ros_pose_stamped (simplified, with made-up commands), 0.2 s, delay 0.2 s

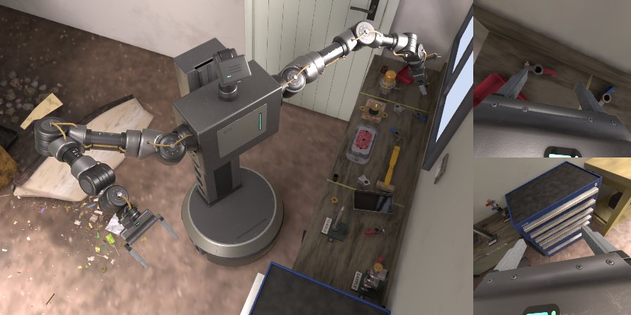R 352 -466 335, 83 20 -52, 20 -98 -6, 110. L 251 952 63, 39 34 -86, 65 -76 0, 93. Base. Camera 891 -504 1560, -46 29 -84, 57 82 -4
right_pose: {position: {x: 0.3519, y: -0.4664, z: 0.3347}, orientation: {x: -0.870, y: -0.074, z: -0.482, w: 0.073}}
right_gripper: {position: 0.1100}
left_pose: {position: {x: 0.2511, y: 0.9523, z: 0.0632}, orientation: {x: -0.903, y: -0.336, z: -0.250, w: 0.094}}
left_gripper: {position: 0.0925}
base: {forward: 0.0000, left: 0.0000, turn_left: 0.000}

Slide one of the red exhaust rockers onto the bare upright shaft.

right_pose: {position: {x: 0.3520, y: -0.4664, z: 0.3344}, orientation: {x: -0.870, y: -0.074, z: -0.482, w: 0.073}}
left_pose: {position: {x: 0.2481, y: 0.9661, z: 0.0593}, orientation: {x: -0.899, y: -0.340, z: -0.258, w: 0.097}}
base: {forward: 0.0001, left: 0.0000, turn_left: 0.000}
